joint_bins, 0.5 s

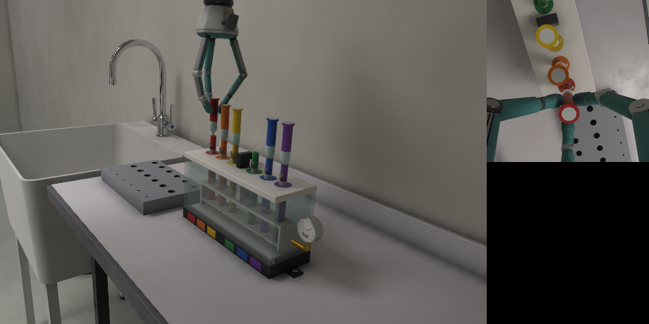R joints 98 59 -96 107 95 -93 -72, 544 -336 255, -5 -3 -100, -50 87 0, 11, tips 0 -12 199, 11 6 198, -10 6 199. Torso joints 484. Base. Camera -109 -895 411, 77 56 -30, 60 -80 5

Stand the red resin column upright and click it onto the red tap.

126 128 128 128 127 130 128 0 128 128 128 128 128 128 128 128 128 128 128 128 128
